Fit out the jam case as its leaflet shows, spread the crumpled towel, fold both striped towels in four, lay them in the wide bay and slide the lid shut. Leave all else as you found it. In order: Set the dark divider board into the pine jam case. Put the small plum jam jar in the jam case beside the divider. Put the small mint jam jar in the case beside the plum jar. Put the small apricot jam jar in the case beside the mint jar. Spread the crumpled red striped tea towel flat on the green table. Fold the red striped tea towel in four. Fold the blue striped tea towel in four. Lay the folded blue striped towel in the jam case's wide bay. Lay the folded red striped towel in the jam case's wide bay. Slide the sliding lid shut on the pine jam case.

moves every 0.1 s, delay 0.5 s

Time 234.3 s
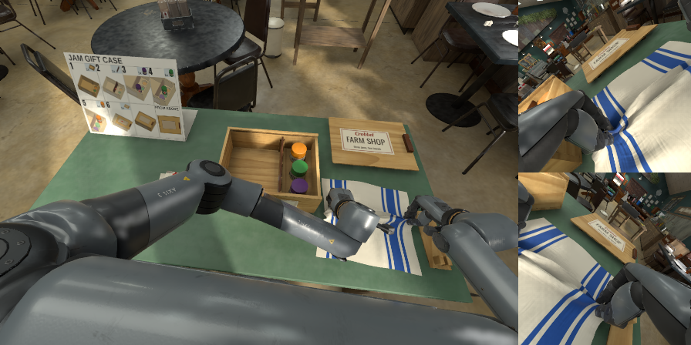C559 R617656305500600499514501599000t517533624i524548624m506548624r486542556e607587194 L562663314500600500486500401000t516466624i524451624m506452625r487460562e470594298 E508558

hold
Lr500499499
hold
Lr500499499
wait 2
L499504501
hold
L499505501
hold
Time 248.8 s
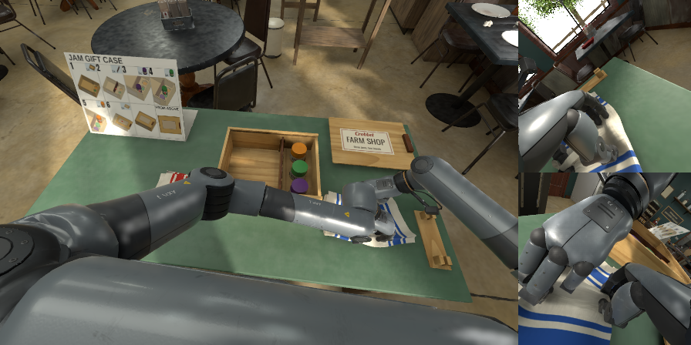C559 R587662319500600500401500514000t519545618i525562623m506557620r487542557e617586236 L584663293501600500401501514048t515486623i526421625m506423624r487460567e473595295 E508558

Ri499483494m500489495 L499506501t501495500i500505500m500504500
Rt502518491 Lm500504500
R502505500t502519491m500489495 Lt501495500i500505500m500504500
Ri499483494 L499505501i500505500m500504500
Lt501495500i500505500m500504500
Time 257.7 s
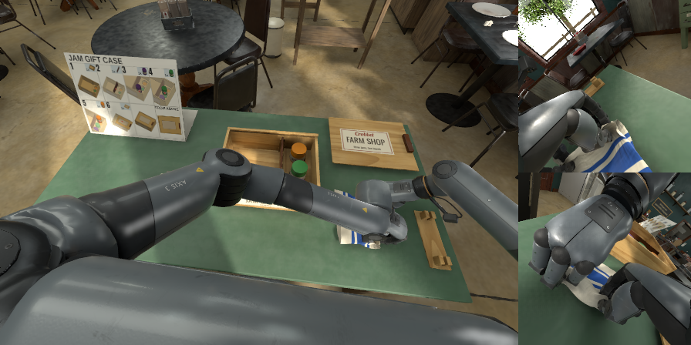C559 R595659315500600500403500525000t518544621i525559625m506553624r486543557e619582229 L589660290499600499403500525000t516462623i524444623m506449625r486457556e481585299 E508558

Rt498474503i501515499m500521501r500497507 Lt501520500i502482501m500479500r500501506
Rt498472503i502517500m500520501r500498507 Lt500525502i502483502m500479501r500500506
Rt499485501i501509500m500510501r500499505 Lt500514501i501492501r500500504
Rt500495500m500503500 L500500500t500504500m500495500
Rt500501500
Ri500499500m500499500
hold
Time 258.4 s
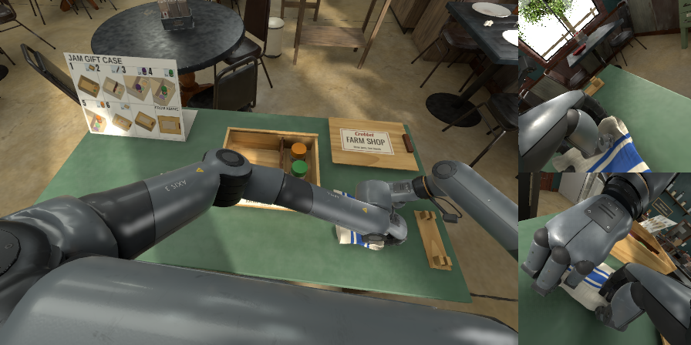C559 R595660315500600500403500525026t517527623i526570624m506570624r487540563e619582229 L589660290499600499403499525026t517474623i526430624m506433624r487459563e481585298 E508558

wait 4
L499499500
hold
hold
hold
R500485500 L500486500e500486510
R503469502 L497473500e496477518
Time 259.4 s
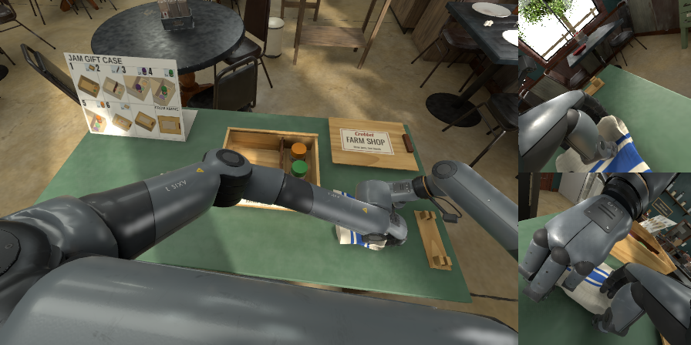C559 R595660315500600500403500525040t517519623i526575624m506575624r487540567e619582229 L589660290499600499403500525041t517482623i526425625m506424624r487460566e481585298 E508558

R516459511500501500500 L482466499500498500500
R529459520 L465466498500495500500
R535463526500501500500 L452469497500493500500
R535470526 L445473496499493501500e443503517
R528478520499501500500 L442476496499492501500
R519485513 L442476496500492501500
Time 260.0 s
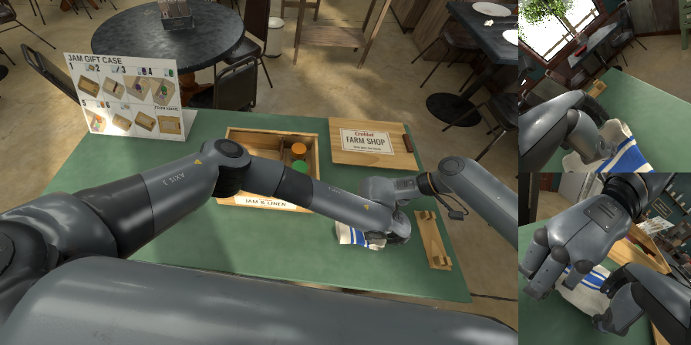C559 R596653315500600500403500525040t517519623i526575624m506575624r487540567e620579228 L588654290500600499403500525041t517482623i526425625m506424624r487460566e480580302 E508558

R509493506 L442476495500492501500
L442476495500492501500
R500500500 L443477496499492501500
L448479496499493501500
L465486498500495501500
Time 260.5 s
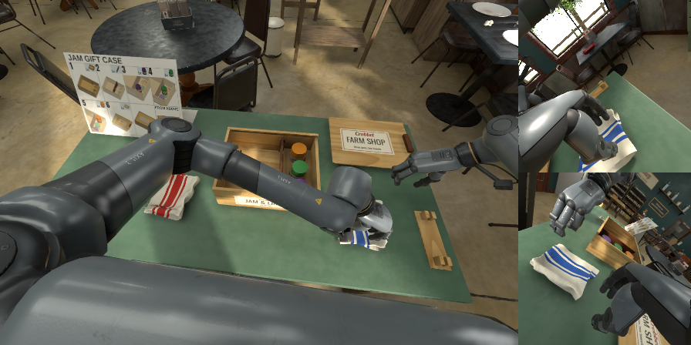C559 R612635326500600500404500527040t517519623i526575624m506575624r487540567e622574238 L564638288500600500401500513041t517482623i526425625m506424624r487460566e453579313 E508558

L482493499
L492497499500499501500
L493498500
L493497499500499500500
L496496496500500499500e494525485
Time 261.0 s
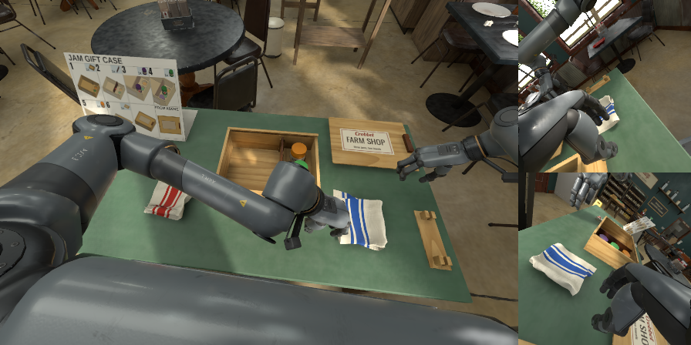C559 R615633328500600499404500527040t517519623i526575624m506575624r487540567e622574240 L534625286500600500400500498041t517482623i526425625m506424624r487460566e423576311 E508558

L497495495e496563461
L494496498500499500500e500584436
L494495499502499500500e515587416
L492495501502498500500e533580399
L489498503500497501500e533552416
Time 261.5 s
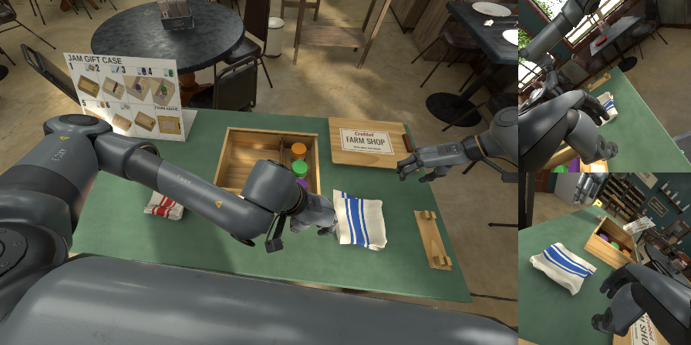C559 R615634328500600499404500527040t517519623i526575624m506575624r487540567e621574240 L527623286499600500400499495041t517482623i526425625m506424624r487460566e416574309 E508558

L492501503e518521458
hold
L500500502500500501500
hold
hold
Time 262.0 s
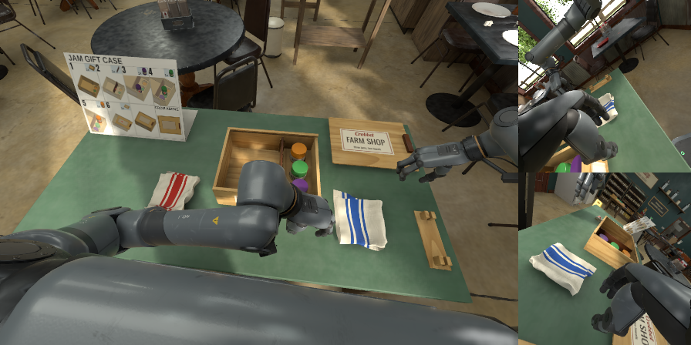C559 R615634328500600499404500527040t517519623i526575624m506575624r487540567e622574240 L524620285501600500400501494041t517482623i526425625m506424624r487460566e422613273 E508558

hold
hold
R500499499 L500500500
hold
L500500499
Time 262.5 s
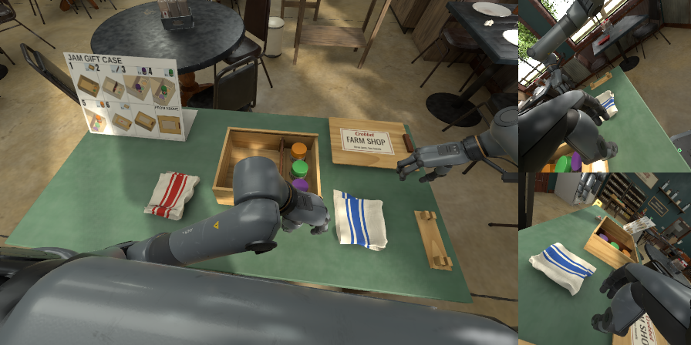C559 R615634328500600499404500527040t517519623i526575624m506575624r487540567e621574240 L522620285499600499400499493041t517482623i526425625m506424624r487460566e426618263 E508558

hold
hold
R500501500
R500506501e501503500 L499506500e499506499
R500514500e501512500 L500514500e499514499
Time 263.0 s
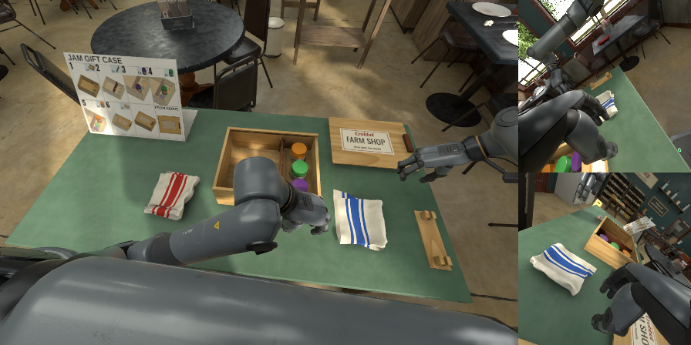C559 R615633328500600499404500527040t517519623i526575624m506575624r487540567e622574240 L522620285499600499400499493041t517482623i526425625m506424624r487460566e426618263 E508558

R500520500e500519499 L500520500e500520499
R500521500e500521499 L500521500e500521500
R500517500e501518499 L500517500e500519501
R500509500 L500508500e501511501
hold
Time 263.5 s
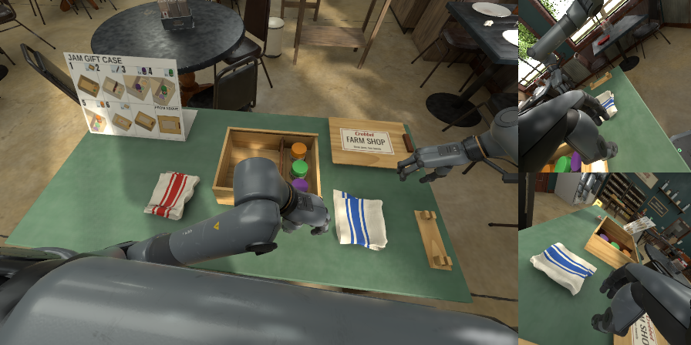C559 R615634328500600500404500527040t517519623i526575624m506575624r487540567e622574240 L522621285499600500400499493041t517482623i526425625m506424624r487460566e426618263 E508558

hold
R500500499
L500501500
R499500500t500498500i500502500m500502500 Lt500502500i500499500m500499500
R491498494500499500500t500497500i500503500 L508502501500501500500i500498500m500498500
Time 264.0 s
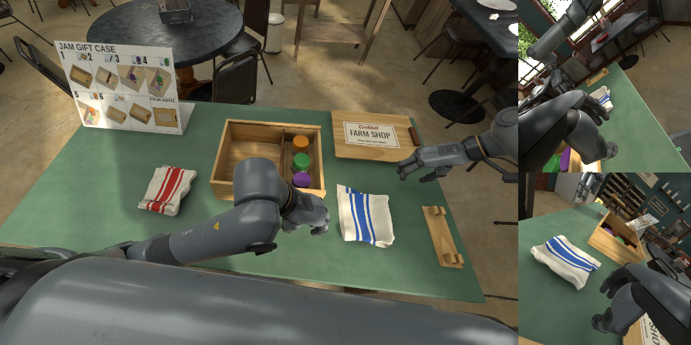C559 R615633328500600499404500527040t517519623i526575624m506575624r487540567e622573240 L522620285499600499400499493041t517482623i526425625m506424624r487460566e426618263 E508558

R482497486501497500500m500502500 L519503501500502500500
R472496479501494500500 L534504501500503499500
R465497474500492500500 L546506502500504499500
R472509480500494500500 L555508504501505499500e537490535
R485522489500497500500 L560509504501506499500e534477553
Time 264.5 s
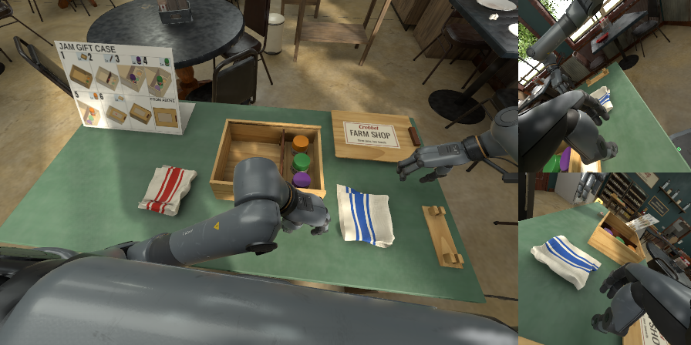C559 R615633328500600499404500527041t517518623i526576624m506576624r487540567e622573240 L522621285499600499400499493042t517482623i526424625m506424624r487460566e426618263 E508558

R494527497 L562510505500506499500e535466559
R499524500 L563510506500506499500e541467544
R500514500 L563509505500506499500e549474522
R500505499 L563509503500506498500e551471516
R500500499 L563510503500506498500e550459520
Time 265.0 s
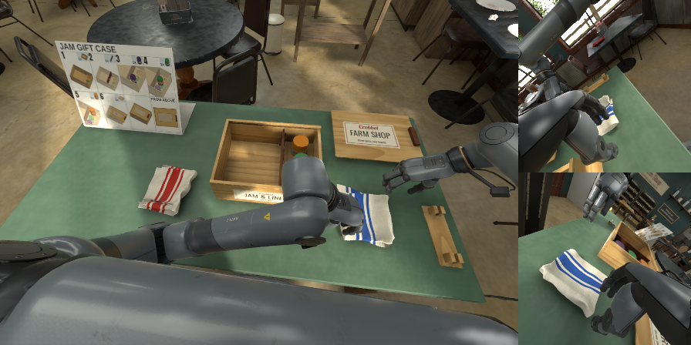C559 R601635318501600501402501518045t517516623i526578624m506577624r487540567e623571231 L545624287499600500400499500044t517483623i526423625m506422624r487460566e441617274 E508558

L560512505500506498500e550450520
L544519505500504498500e538459512
L524527504e522476504
L509529502e510488502
L501524501e505493502
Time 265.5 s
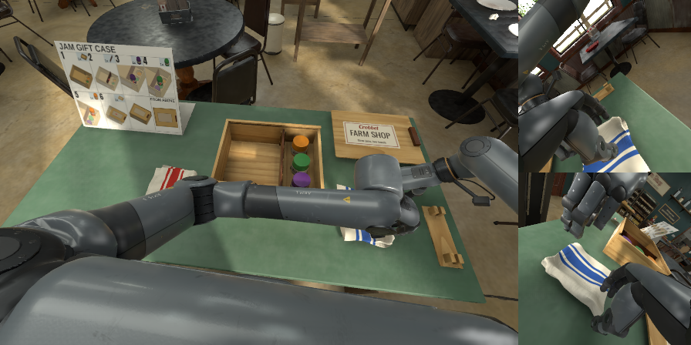C559 R600643317501600500401501517045t517516623i526578624m506577624r487540567e622575231 L579629289500600500401500512044t517483623i526423625m506422624r487460566e465600294 E508558

L499515501e501496502
hold
hold
hold
hold
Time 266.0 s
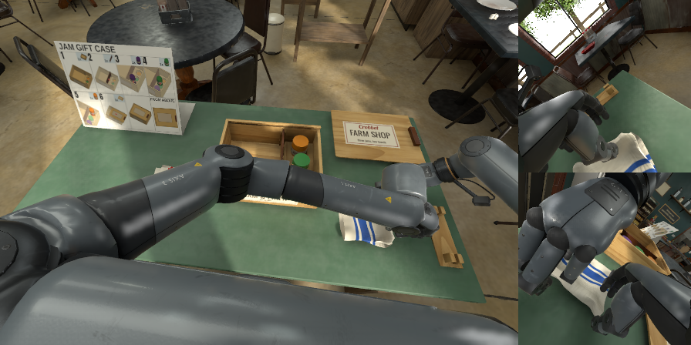C559 R600643317501600500401501517045t517516623i526578624m506577624r487540567e622575231 L595641290501600499401501517045t517483623i526423625m506422624r487460566e482582299 E508558

hold
hold
L499501501
hold
R499500501
hold
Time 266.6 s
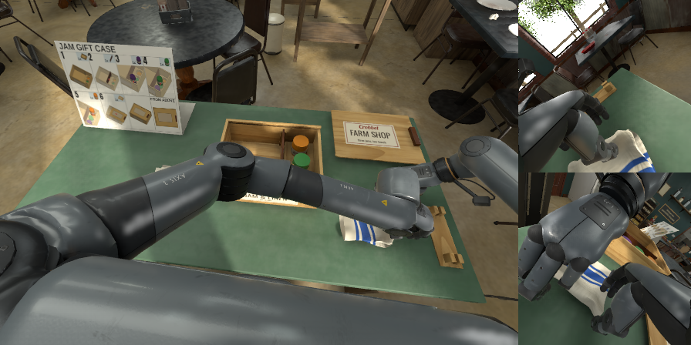C559 R600643317501600500401501517045t517516623i526578624m506577624r487540567e622575231 L595643291501600499401501516045t517483623i526423625m506422624r487460566e483581300 E508558

hold
R500503499 L500503500
R500511499 L500510500
R500518500 L500517500
R500520500 L500520500
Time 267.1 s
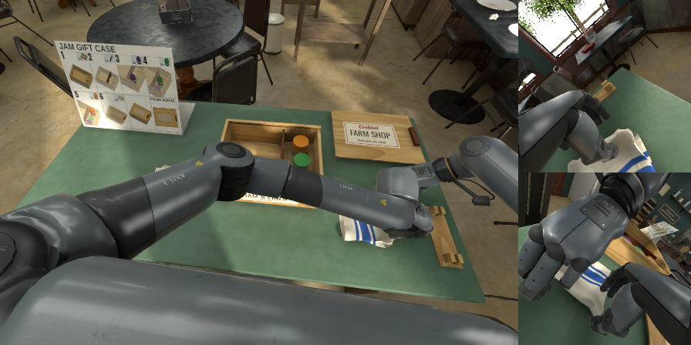C559 R600643318501600500401501517045t517516623i526578624m506577624r487540567e622575231 L595644291501600499401501516045t517483623i526423625m506422624r487460566e483581300 E508558

R500517500 L500518500
R499511500 L500511500
L500505499
Ri500501501 L500505500
L500504501500500500500
